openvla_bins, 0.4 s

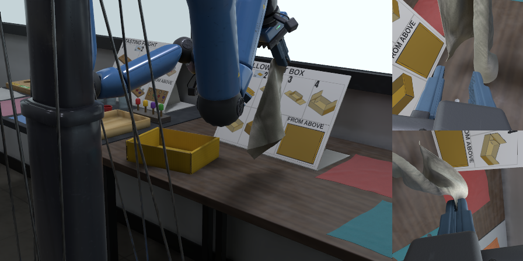R 228 -185 1366, 39 71 59, 63 -67 39, 2. L 133 -83 1482, 75 66 -2, -49 54 -68, 35. Base. Camera 553, 1 -96 -29

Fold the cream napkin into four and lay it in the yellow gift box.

128 128 128 128 128 128 2 143 126 140 123 181 147 95 128 128 128
